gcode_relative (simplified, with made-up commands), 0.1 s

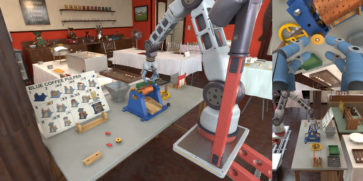R 823 -120 188, 21 -14 -97, 54 84 0, 32, tips 19 -24 146, 18 24 147, -18 24 146, -18 -24 147. Base. Camera 107 699 550, 67 -64 -38, -70 -71 -3

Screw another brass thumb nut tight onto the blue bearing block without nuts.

G91 G1 X0.3 Y2.2 Z0.0 A0.1 B0.0 C8.7 S32.1
